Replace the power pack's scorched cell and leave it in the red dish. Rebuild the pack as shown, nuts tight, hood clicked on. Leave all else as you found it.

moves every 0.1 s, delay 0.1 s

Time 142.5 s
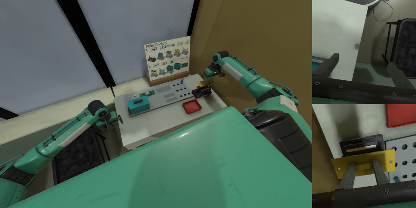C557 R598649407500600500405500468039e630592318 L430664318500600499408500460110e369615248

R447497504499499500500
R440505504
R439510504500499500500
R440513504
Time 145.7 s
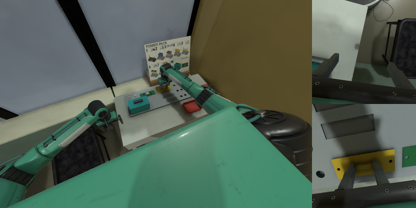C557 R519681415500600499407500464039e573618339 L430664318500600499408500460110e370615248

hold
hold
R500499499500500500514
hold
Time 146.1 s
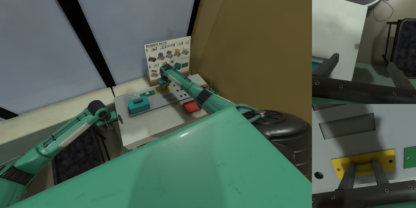C557 R519682415500600499407500463047e572618339 L430664318500600499408500460110e370615248

hold
hold
R500493499
R500483499
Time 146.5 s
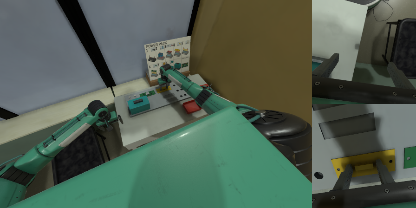C557 R519680415500600499407500463053e573618339 L430664318500600499408500460110e370615248

R508472498
R523465496
R539465494500501500500e537489497
R550469492
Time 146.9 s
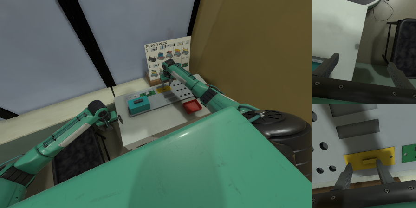C557 R528668413500600500407500464053e584614338 L430665318500600499408500460110e370615248

R557475491500501500500
R559479491
R560482491500501500500
R561484490
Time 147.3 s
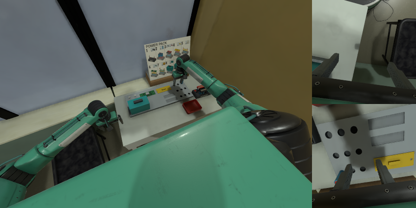C557 R556658409500600500406500465053e604609332 L430665318500600499408500460110e370615248

R562487490499501500500
R562490490
R561493490500501499500
R561496490500501499500
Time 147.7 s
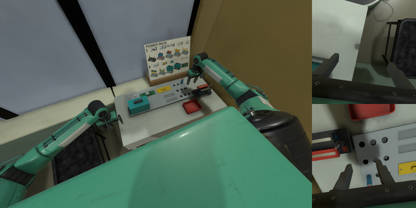C557 R583655405500600500406500467053e621601322 L430665318500600499408500460110e370615248

R560501490
R557508491500501500500
R546514493
R528518495
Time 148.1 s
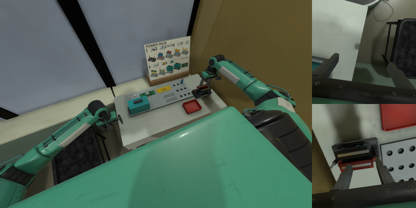C557 R603658403500600500405500468053e632593314 L430664318500600499408500460110e369615248

R512515497
R503507498
hold
hold
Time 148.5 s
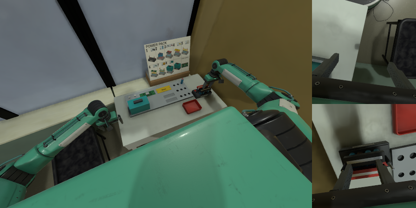C557 R607663402500600500405500468053e632594313 L430665318500600499408500460110e369615248

hold
R500498499
R500499499500501500540
R499501498500501500540
R499503498500500500540
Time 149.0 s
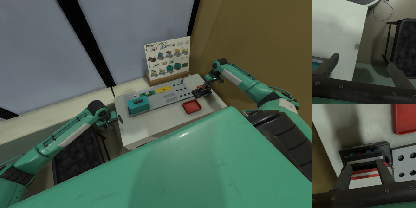C557 R607663402500600499405500468076e632594313 L430665318500600499408500460110e369615248

R499504497500500500534
R499504497
R500504498
R500505498
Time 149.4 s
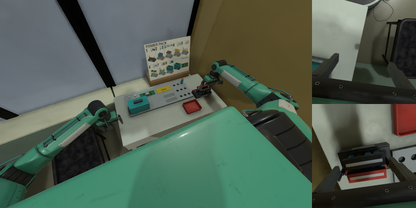C557 R606666401500600499405500468110e632595313 L430665318500600499408500460110e369615248

R499508498
R500510498
R500506499
R500501499
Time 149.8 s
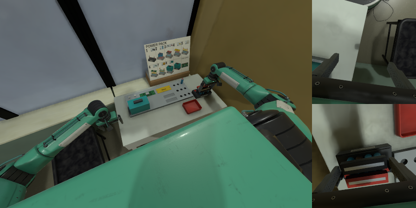C557 R606670401500600499405500468110e631597313 L430665318500600499408500460110e369615248

hold
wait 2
R499499499500500500460
R499499499500500500460
R500499498500500500460
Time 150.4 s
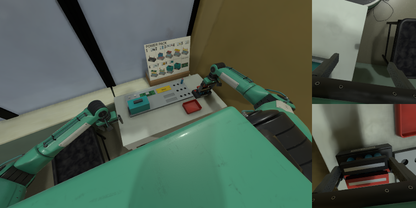C557 R606670401500600499405500468101e631597313 L430665318500600499408500460110e369615248

R500498498500500500490
R500497499500500500490
R499489499501500500490
R499478499
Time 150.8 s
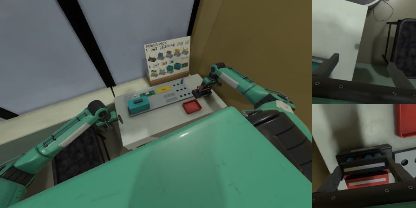C557 R606669401500600499405499468100e631596313 L430665318500600499408500460110e369615248

R498468498
R493465498
R478472497
R461482496499499500500
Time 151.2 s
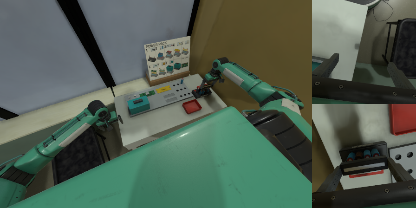C557 R602655401500600500405500468100e633592313 L430664318500600499408500460110e369615248

R447494495
R441502495500499500500
R439507494
R440510494500499500500
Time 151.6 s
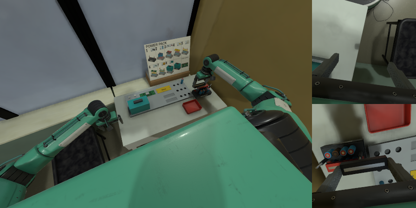C557 R578656399500600499406500467100e625600319 L430665318500600499408500460110e370615248

R440513495
R440515495500499501500
R441517494
R443519494501499500500
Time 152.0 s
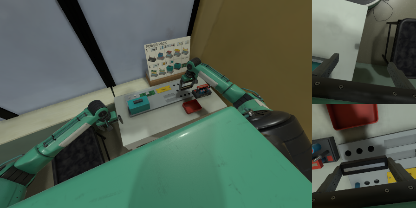C557 R552663398500600499406500466100e610611325 L430665318500600499408500460110e370615248

R446522495501498500500
R451523496
R465521496
R479518497
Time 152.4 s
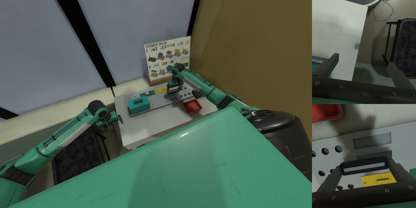C557 R533671396500600499407500464100e596619328 L430665318500600499408500460110e370615248

R491513498
R498509498
R501506499
R500504499
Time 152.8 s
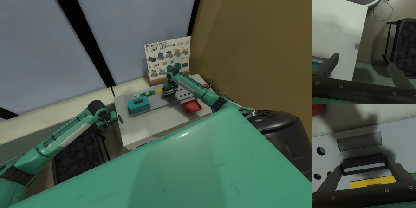C557 R530677396500600500407500464100e593621327 L430665318500600499408500460110e370615248

R500502499
hold
hold
hold
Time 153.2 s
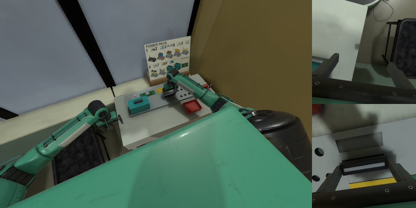C557 R530678396500600500407500464100e593621327 L430665318500600499408500460110e370615248

R500504500496500500500
R500509501493500500500
R500507502
R501502503
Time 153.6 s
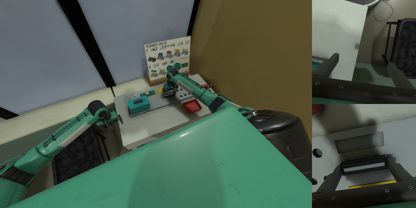C557 R530681396500600493407497464100e590621329 L430665318500600499408500460110e370615248

R502499502502500500500
R501499501504500500500
R501500500505500500500
R501500500505500500500
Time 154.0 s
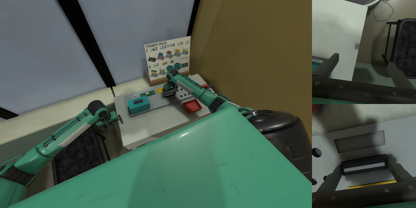C557 R530682397500600497407499464100e591622328 L430665318500600499408500460110e370615248

R500501499
R500501498
hold
hold
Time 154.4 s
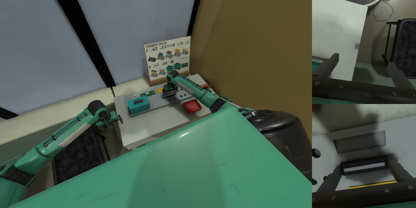C557 R530682397500600500407500464100e592622327 L430665318500600499408500460110e370615248

hold
hold
R500500498
hold
hold
R499500498500500500510
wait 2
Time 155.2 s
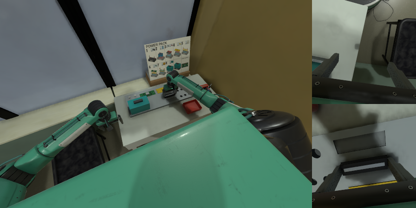C557 R530683396500600500407500464110e592622327 L430665318500600499408500460110e370615248

hold
R500493499
R500482499
R508472500500496500500
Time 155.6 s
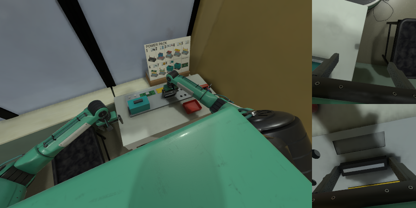C557 R530679396500600500407500464110e593621327 L430665318500600499408500460110e370615248

R521467501500488500500e521481506
R538469502500480500500
R552474503500472500500
R559480504500467500500
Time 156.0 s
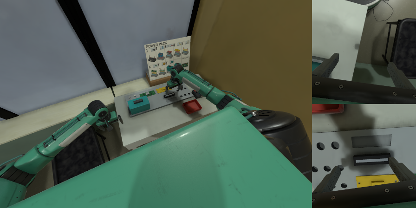C557 R545667397500600500420500440110e607612327 L430665318500600499408500460110e370615248

R562485504500466500500
R562488504500465499500
R563490504500465499500
R563492504500465500500
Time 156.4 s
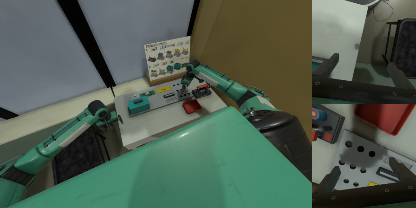C557 R572662400500600500461500408110e623598322 L430665318500600499408500460110e370615248

R563495504500465500500
R562498504500465499500
R560500504500466499500
R550503503500471500500
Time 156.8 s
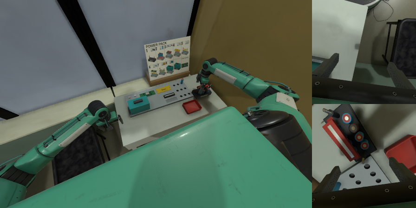C557 R596661402500600500505500400110e633586318 L430665318500600499408500460110e369615248

R536507501500480500500
R520507500500488499500
R508503499
R501499499
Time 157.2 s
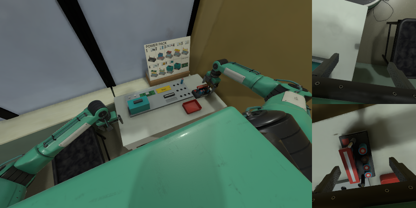C557 R609664402500600499532499405110e634585316 L430665318500600499408500460110e369615248

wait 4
R499498499
hold
hold
hold
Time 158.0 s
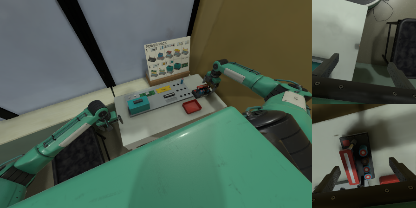C557 R609664403501600499531499405110e635585316 L430665318500600499408500460110e369615248

R499500498500500500460
R499501498500500501460
R500501498500500500460
R500501498501500500460
R499501498501500500460
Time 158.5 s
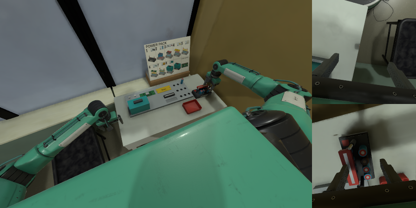C557 R609665402500600499532499405058e635585316 L430665318500600499408500460110e369615248

R500501498500500500481
R500501499
R499502499
R499504498
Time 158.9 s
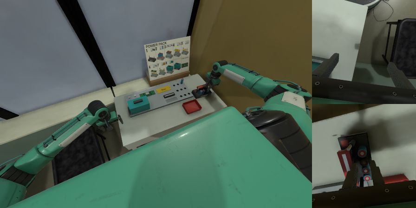C557 R609667402500600499532499405028e634585316 L430665318500600499408500460110e369615248

R500507498
R500513498
R499516499
R499510499
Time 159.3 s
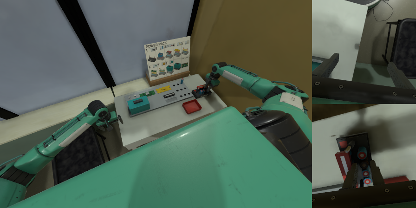C557 R609672402500600499532499405028e633589316 L430665318500600499408500460110e369615248

R500502499
hold
hold
R500498499500500500472
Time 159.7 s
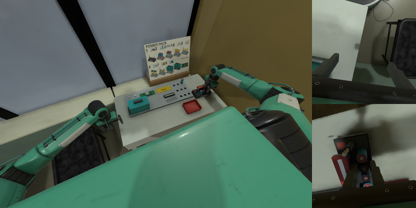C557 R609673402500600499532499405028e633589316 L430665318500600499408500460110e369615248

hold
hold
hold
R499497499
R499489499
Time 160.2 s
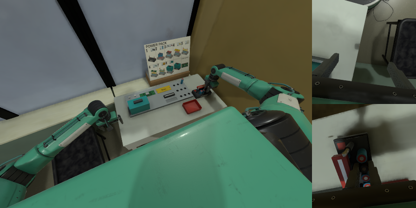C557 R609673402500600499532499405020e633589316 L430665318500600499408500460110e369615248

R499478499
R500466499
R500458499
R499460498
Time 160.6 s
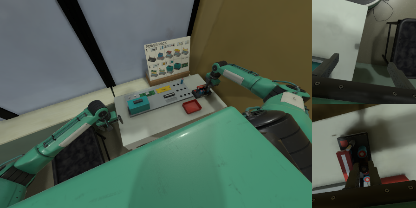C557 R609663402500600499532499405020e636582316 L430665318500600499408500460110e369615248

R497468496500501500500
R489480488500507500500
R479490479500513500500
R469500468500520500500
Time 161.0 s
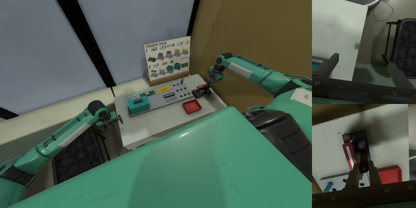C557 R604651398500600500522499402020e639575313 L430665318500600499408500460110e369615248

R462506461500525500500
R458511457500527501500
R457513457500527501500
R459516459500526501500
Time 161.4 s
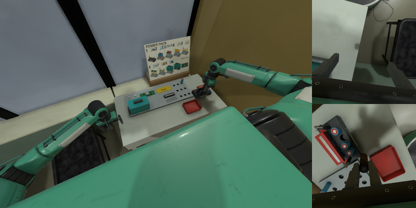C557 R590655383500600500488500401020e642572311 L430665318500600499408500460110e369615248

R463518463500524501500
R473517472500518500500
R483513482500512500500
R491507491
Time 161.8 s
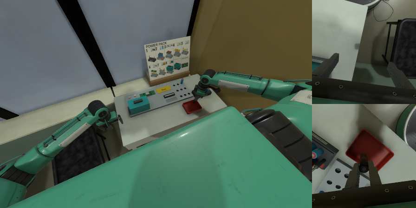C557 R575663369500600500457500410020e641578310 L430665318500600499408500460110e370615248

hold
R500499498500500500500
hold
R500499499
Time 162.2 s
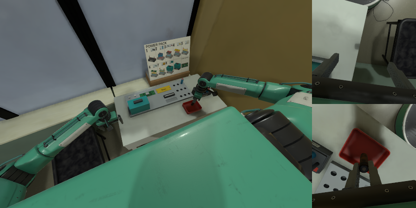C557 R575664368500600500456500410020e641578310 L430665318500600499408500460110e370615248

R501505498
R502511496500501500500
R501516496
R500518498
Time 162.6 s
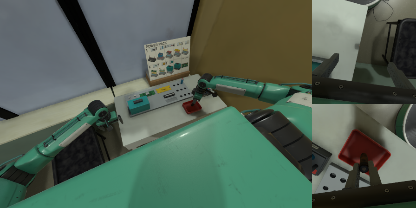C557 R575667367500600500455500411020e640581309 L430665318500600499408500460110e370615248

R499515499
R500508499
R500503499
hold
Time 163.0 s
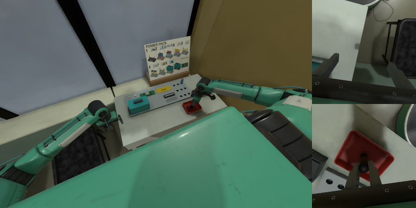C557 R575673367500600500455499411020e639584309 L430665318500600499408500460110e370615248

hold
hold
R500501499500500500510
R500501499500500500508
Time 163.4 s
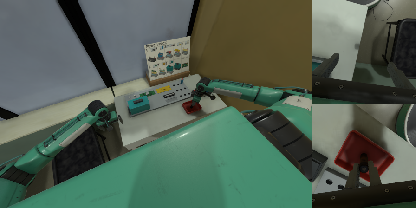C557 R575673368500600499455499411030e639584309 L430665318500600499408500460110e370615248

hold
R499498498
R499491498
R500481499
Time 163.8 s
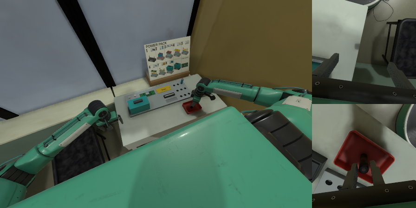C557 R575672367500600499455499411028e639584309 L430665318500600499408500460110e370615248

R498473508500501500500
R495470524500502500500
R492473540500504500500
R490480553500505500500
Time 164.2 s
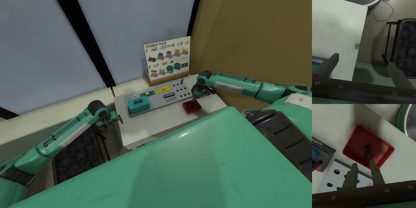C557 R573661377500600499452499412028e637585313 L430665319500600499408500460110e370615248

R488487560500506500500
R487492562500506500500
R487496562501506499500
R487499563501506499500
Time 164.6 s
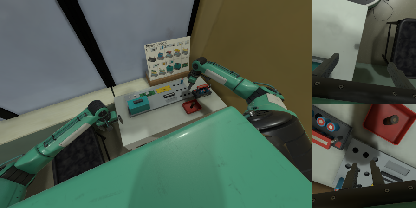C557 R568658404499600499445498417028e619598326 L430665318500600499408500460110e370615248

R487504562501506499500
R487508559501506500500
R490512548501505499500
R494514533502503499500
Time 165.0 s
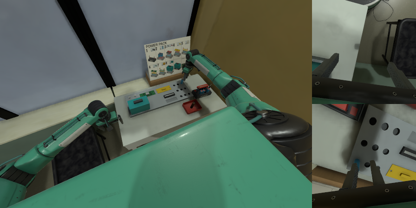C557 R563662431499600498438498422028e596600342 L430665318500600499408500460110e370615247

R497512517
R500505506
R501501500
hold
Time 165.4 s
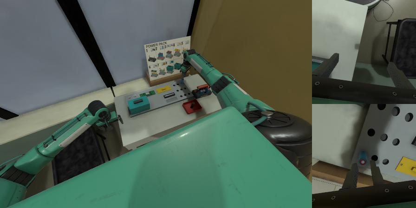C557 R563665434500600499437499422028e590600345 L430665318500600499408500460110e370615248

hold
hold
R500507500
R501514500
R500518500
